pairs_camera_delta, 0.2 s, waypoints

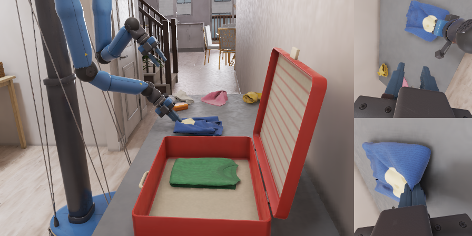R 9 15 1597, 69 70 16, -71 63 31, 5. L -80 -282 1590, 62 76 19, -78 56 29, 34. Base. Camera 574, -4 -95 -32

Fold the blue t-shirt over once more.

R: position x=-13 y=+5 z=+3 rotation rx=+0.1 ry=+0.2 rz=-0.7 grip=-2 | L: position x=+0 y=+0 z=+0
